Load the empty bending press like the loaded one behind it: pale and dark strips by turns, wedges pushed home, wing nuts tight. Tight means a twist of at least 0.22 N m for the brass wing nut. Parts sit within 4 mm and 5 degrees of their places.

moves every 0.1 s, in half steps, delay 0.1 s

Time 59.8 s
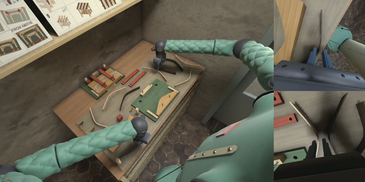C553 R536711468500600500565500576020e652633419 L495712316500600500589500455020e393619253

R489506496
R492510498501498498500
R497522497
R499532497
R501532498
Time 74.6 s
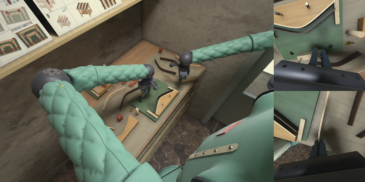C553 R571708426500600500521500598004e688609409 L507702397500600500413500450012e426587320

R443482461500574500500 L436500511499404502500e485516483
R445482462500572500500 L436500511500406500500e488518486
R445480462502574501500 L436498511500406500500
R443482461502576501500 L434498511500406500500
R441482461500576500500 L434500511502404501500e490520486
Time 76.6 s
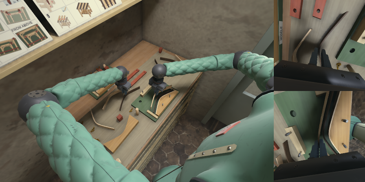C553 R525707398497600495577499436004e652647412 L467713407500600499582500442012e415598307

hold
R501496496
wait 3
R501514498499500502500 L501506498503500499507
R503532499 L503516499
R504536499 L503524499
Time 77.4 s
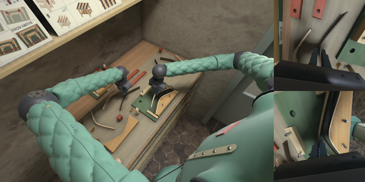C553 R525709398496600495577500436004e653648411 L467714407500600500582500442012e415598307

R504532499 L503526499
R506524495506498495500 L501526498
R509516492511498493500 L499520497
R513508485508500494500 L499514496
R516502482 L499508496
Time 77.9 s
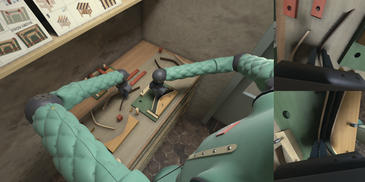C553 R527717398499600498577500437004e652651410 L467721407500600500582500442019e417603308

R513498485
R509498492
hold
hold
R496498499
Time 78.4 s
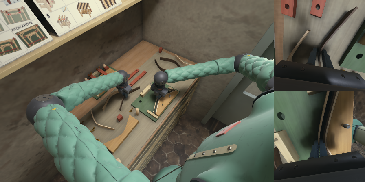C553 R529718396500600500577500436004e654651409 L467722407500600500582500442019e417604308

R493498502
hold
R498496499
hold
hold
R499496496500500500510 L501496496500500500480
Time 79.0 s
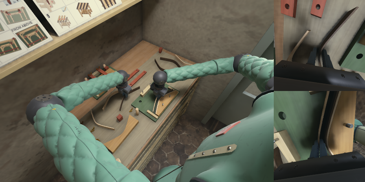C553 R528718397500600499577500436004e654651409 L467722407500600500582500442019e417604308

R499496497500500500509e490498505
hold
R501498498 L501498498
R501486496
R501462496
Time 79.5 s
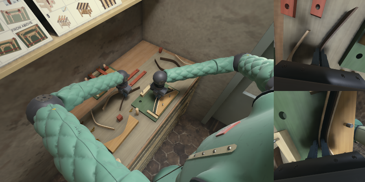C553 R528718397500600499577500436013e653650410 L467722407500600500582500442004e417604308

R503444503 L499482497e506496508
R511440512501498498500 L499454497e499476504
R529454534503484499500 L508420496e495464503
R550476566500464500500 L523398493e493448502
R568494591500452500500 L554404490500502500500
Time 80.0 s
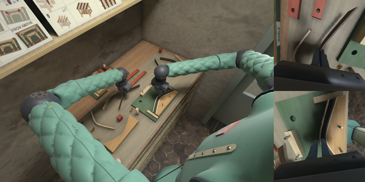C553 R531706400500600500580500440013e657644412 L468714407500600501582500443004e415598307

R576498599500448500500 L588432488500504500500
R574498599500450500500 L613466487498506499500
R575500603500450500500e546440502 L622486486498506499500e546506552
R571500600500450500500 L621494483500506500500e552508556
R573498603502450501500 L625494483500506500500e554512555
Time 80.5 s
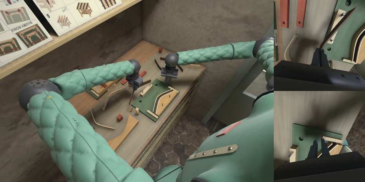C553 R551706426500600499598500481013e674626413 L491699404500600500580500440004e420590314

R574498599502450501500 L624498480500506500500e560520557
R574496599502450501500 L619504483500506500500e566520558
R576498599500448500500 L598520483497504501500
R575500601501448498500 L558538489492502504500
R572500598503450499500 L519540493492500504500
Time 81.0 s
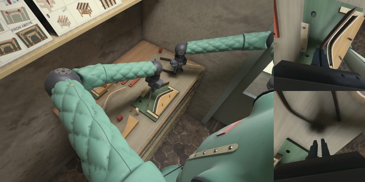C553 R571707454499600499596501527013e684613411 L522701400499600499576500436004e434592327

R572498598502450501500 L504524495
R572496598500450500500 L499508496
R574496597501448498500
R560508576503458499500
R539524550502474501500
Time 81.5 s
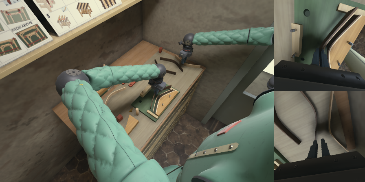C553 R591708480500600499574501567013e688609410 L525707399497600496576499436004e438596329

R518528522
R506518506 L499498497
R501506498
hold
hold
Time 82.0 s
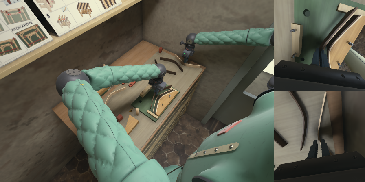C553 R596713488500600499566501575013e687611410 L525707399497600496576499436004e438596329

hold
hold
R501496498
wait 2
R499504497501498498507 L499514496499500502500
R499514497 L501530496499498502500
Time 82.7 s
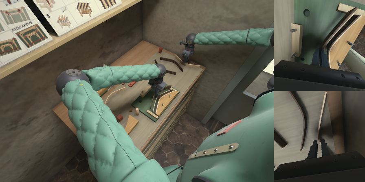C553 R596713488500600500566500575013e686611410 L525707399497600496576499436004e438596329

R499522497 L503536497e522532511
R499524497e476522509 L504532501e520528509
R499524497502500501500 L505526497506500495500e508528500
R501520498 L507518490509500492500
R501514496 L511506485508500494500
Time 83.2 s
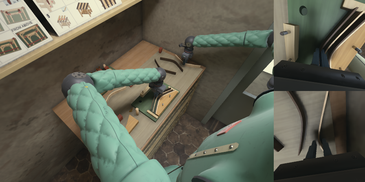C553 R596720488500600500565500576020e684613411 L525716400497600496577500436004e440602330

R501506496 L514500483
L512498487
L509498490
hold
hold
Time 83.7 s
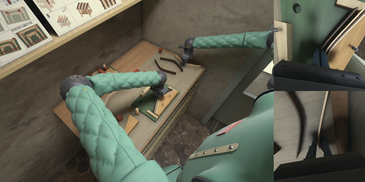C553 R596722488500600500565500576020e684615411 L528717397500600500577500436004e439603329

L496498501
L493498502
L494498500
hold
hold
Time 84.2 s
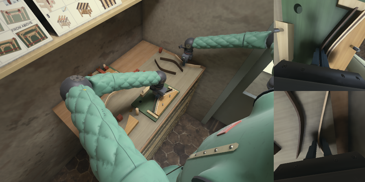C553 R596722488500600500565500576020e684615411 L527718397500600500577500436004e438604328

hold
hold
hold
R501494498
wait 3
R499496497500500500480 L501496498500500500510
L501496498500500500509
hold
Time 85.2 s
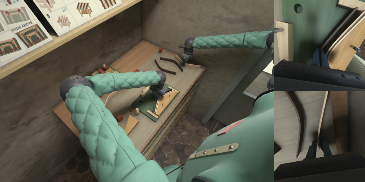C553 R596722488500600500565500576020e684615411 L527718397500600500577500436004e438604328

L499498496
R501496496
hold
R498480493 L501484498
R495454490 L501460498
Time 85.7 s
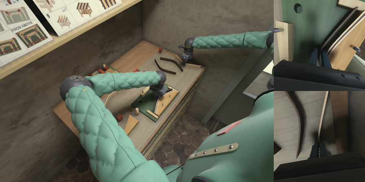C553 R596722488500600500565500576004e684615411 L527718397500600500577500436013e438604328

R481438473500508500500 L497438497e500470506
R460444446500526500500 L489426496e493458502
R440460423500540500500 L460434500
R428470410500546500500 L414456507
R423476404500548500500 L380482508
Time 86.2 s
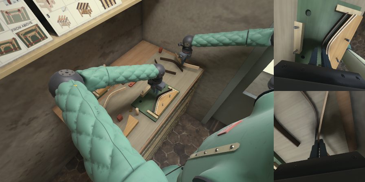C553 R586710476500600501579499561004e686610410 L521703398500600500577500436013e434594326

R422478400497548501500 L369498511500498500500e453496456
R422478400497548501500e469528511 L369506511e460498460
R426478403500548500500e464530514 L371506510
R426478403500550500500 L372506508
R425478399499550502500 L369506509
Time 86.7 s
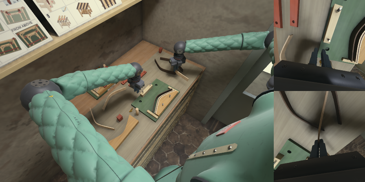C553 R565705450501600501598499520004e682615412 L487703402500600500577500437013e419591313

R426476403499548502500 L369506509e475512467
R424478403500548500500 L369508509501498503500e481512473
R422478402498548499500 L371508510e484518476
R420476400500550500500 L369508511e489522482
R426478403500550500500 L393518508500500500500
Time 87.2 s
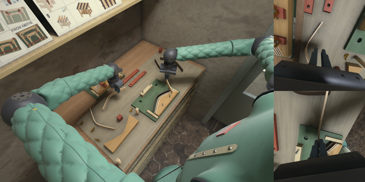C553 R544700425500600500597500476004e671626414 L452706406500600500578500438013e410592301

R424476401500552500500 L427532504
R430490409497546501500e422560501 L467536498
R439512420497540503500 L490522499
R457532443494528505500 L500506500
R477550466492514504500 L503500497
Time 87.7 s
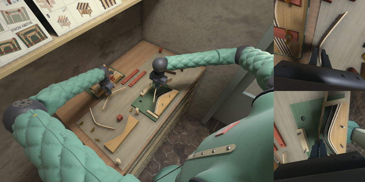C553 R526699402499600499579500439004e653641415 L438713408500600500578500437013e409597299

R492544485494504505500
R498526493
R499508497
R499500497
hold
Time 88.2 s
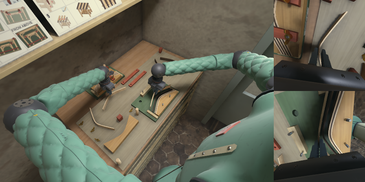C553 R524707400496600495577500436004e651647412 L438713407500600500578500438013e409598299

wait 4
L501496498
hold
hold
hold
L501496496
hold
hold
hold
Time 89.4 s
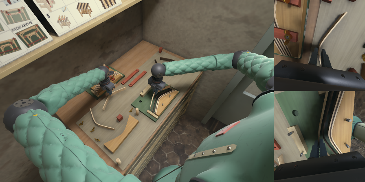C553 R524707400496600495577500436004e651647412 L439713407500600500578500438013e409598299

R503514499
R504532501
R504538501
R504532501503502499500
R505524497506502495500
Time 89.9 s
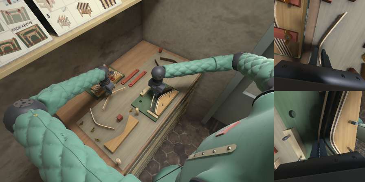C553 R524714400497600495577500436004e652649411 L438713407500600500578500438013e409598299

R507516492509500492500e482508503
R513508485
R516502482
R515498486
R509498492
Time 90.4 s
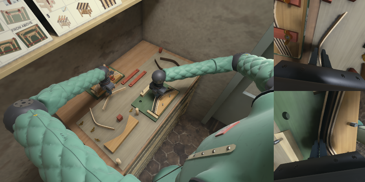C553 R527718398500600500576500435004e652650410 L438713407500600500578500437013e409598299

hold
hold
R496498499
R493498502
hold
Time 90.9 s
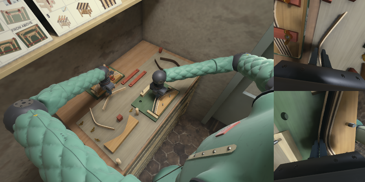C553 R527718398500600500576499435004e652650410 L438713407500600500578500438013e409598299

R498496499502500501500
hold
hold
R499498497500500500510
R499498497500500500509
hold
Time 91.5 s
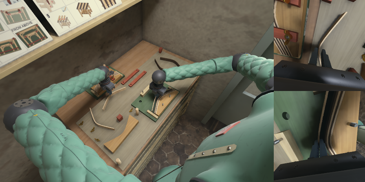C553 R527718399500600500576500435004e652650410 L439713407500600500578500438013e409598299

hold
R501492496
R501472496
R500452500
R501442509
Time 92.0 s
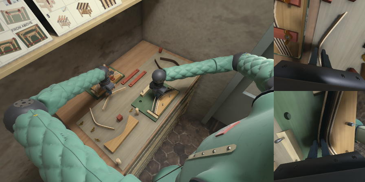C553 R527714398500600500576500435013e652650410 L438713407500600500578500438013e409598299

R505444523500496500500
R513466552500472500500
R516488583500448500500e507454523
R521498607501436498500
R521500613500436500500
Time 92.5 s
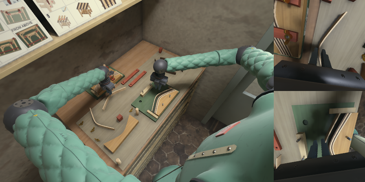C553 R530706413500600500590500457013e655641414 L438713407500600500578500438013e409598299

R523500612500438500500
R523498612500438500500
R523498612502438501500
R523500612502438501500
R523500614500436500500
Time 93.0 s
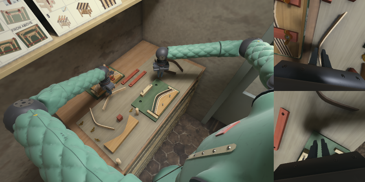C553 R536707443500600500599500513013e659631418 L438713407500600500578500438013e409598298

R523500614501438498500e474482517
R521500607502438501500e470488516
R519500594502440501500e469496513
R515516566502460501500
R507528538502482501500
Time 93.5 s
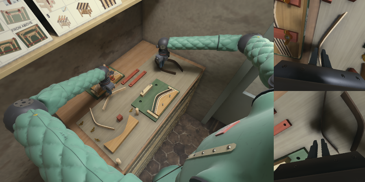C553 R542708472500600499578500563013e657625421 L438713407500600500578500438013e409598298

R502522513
R500510500
R499502496
hold
hold
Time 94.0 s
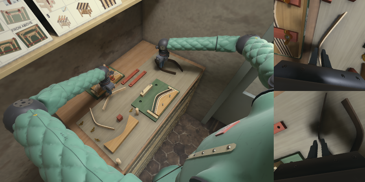C553 R543713475500600500575500566013e655627421 L438713407500600500578500438013e409597298

R499506497501500498507
R497516495
R497522495
R501524496
R501524496
R501520496
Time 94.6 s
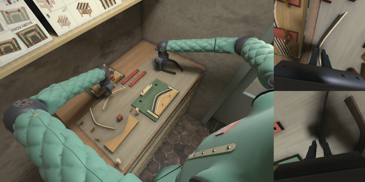C553 R543718475501600500575499566020e653629421 L438713407500600500578500438013e409598298

R499512497
R499506497
hold
hold
hold
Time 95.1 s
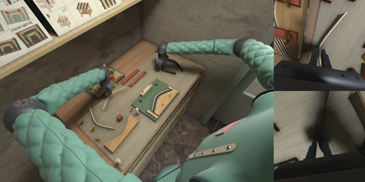C553 R543722475501600500575499566020e652631420 L438713407500600500578500438013e409597298

R501496498500500500480
hold
hold
hold
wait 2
R500480494
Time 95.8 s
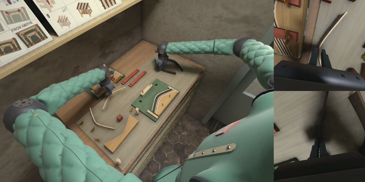C553 R543722475501600500575500566004e652631420 L438713407500600500578500438013e409597298

R499452489501500503500
R493434475501510503500
R488434452500524500500
R482450423500542500500e497498501
R475470400500556500500e496506499
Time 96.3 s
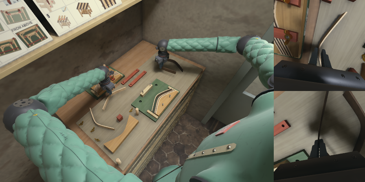C553 R541710468500600501583500556004e656628420 L439713407500600500578500438013e409597298

R471480384500564500500
R469484377498568499500
R470484375497568501500
R470486375499568502500
R470486375500566500500
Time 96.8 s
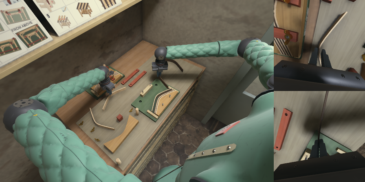C553 R533706438500600501600500500004e657631418 L438713407500600500578500438013e409598298

R470484375498566499500
R471484380497568501500e464546489
R472486382499568502500e462546488
R477498405497554501500
R484516436491532503500
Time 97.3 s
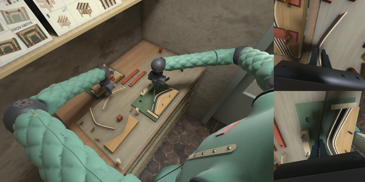C553 R524703407499600501582501443004e652642415 L438713407500600500578500438013e409597299

R491524468490512505500
R497518489
R501508496499500502500
hold
R499496497
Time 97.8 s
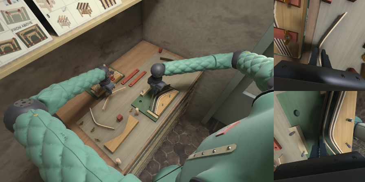C553 R523708401496600496577500436004e651647412 L439713408500600500578500437013e409598299

hold
hold
hold
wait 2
R503514499 L499506496500498500507
R503532499498502499500 L499516496
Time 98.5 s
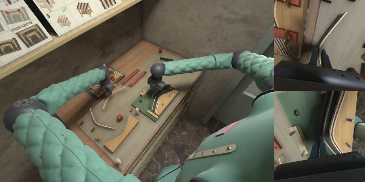C553 R523707401496600496577500436004e651647413 L438713407500600500578500438013e409598299

R504538499 L501524496500498500500
R504532499502500501500 L501526496
R506526495505500497500 L501526496
R507516490508500494500 L499520497e516524516
R513508485508500494500 L499514497e515518513
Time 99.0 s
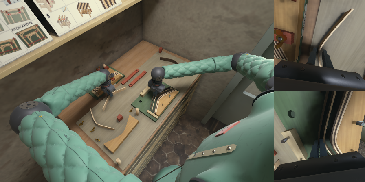C553 R524716401497600496576500435004e651650411 L438720407500600500579500439020e410602299

R516502484 L501508496e513518512
R512498487
R507498490
R504496495
hold
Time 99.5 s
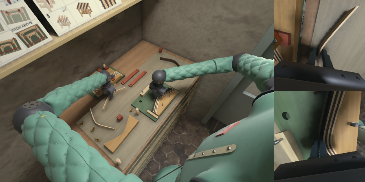C553 R527718398500600500576500435004e652651410 L439722407500600500579500439020e411603300

R496498501
R493498502
R495498503 L501496498
hold
hold
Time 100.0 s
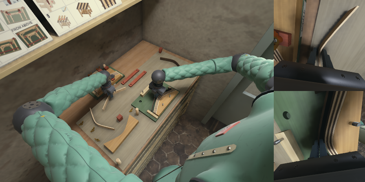C553 R526718399500600500576500435004e651651410 L438722407500600500579500439020e411603300

hold
R499498496500500500510 L501496498502500501480
R499498496500500500509
L499498496
R501496498 L499498496
hold
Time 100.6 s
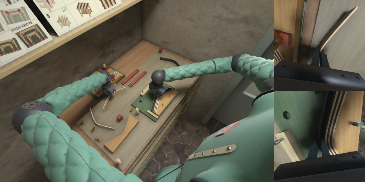C553 R526718399500600499576500435013e651651410 L438722407500600500579501439004e411603300

hold
R499484497e489494507 L501482496
R499462497 L503456497
R503444503 L518430497
R509440511501498498500 L542414494501500498500e499460510
R522454538501486498500 L573422494
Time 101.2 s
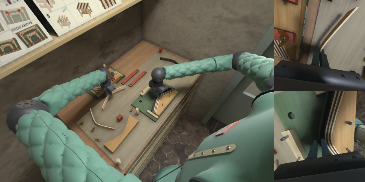C553 R526712400500600500576500435013e652648412 L440714407500600501579501439004e409598299

R537476570500466500500 L600446494
R548494595500454500500e538444514 L616474492498502499500
R553500607500450500500 L620482492
R552500609500452500500 L618484493500502500500e534500544
R554500607500452500500 L617486489e537502547
